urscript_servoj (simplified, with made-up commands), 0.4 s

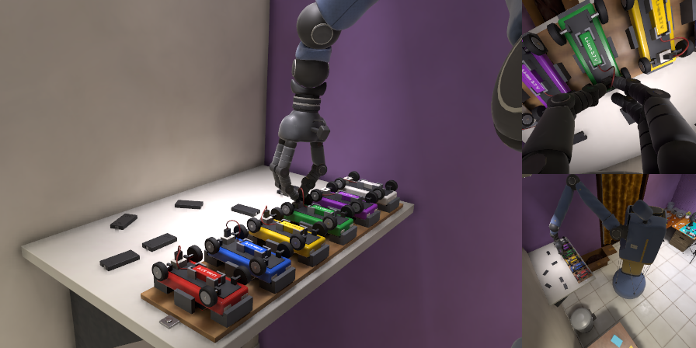R joints 20 135 -69 116 -33 26 71, 239 -838 892, 6 7 -100, 92 37 8, 8, tips 0 -16 177, 15 14 178, -15 15 179. Torso joints 589. Base. Camera 356 109 1231, -4 -95 -31, -100 3 3
servoj([0.3518, 2.3505, -1.2095, 2.0172, -0.5796, 0.4487, 1.2368])
rq_move(242)
set_thumb([0.000, -0.016, 0.177])
set_index([0.015, 0.014, 0.178])
set_middle([-0.015, 0.015, 0.179])
set_torso([0.589])
set_base([0.000, 0.000, 0.0000])

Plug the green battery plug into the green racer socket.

servoj([0.3527, 2.3500, -1.2116, 2.0181, -0.5788, 0.4473, 1.2362])
rq_move(253)
set_thumb([0.000, -0.011, 0.176])
set_index([0.015, 0.011, 0.178])
set_middle([-0.015, 0.009, 0.178])
set_base([0.000, 0.000, -0.0002])
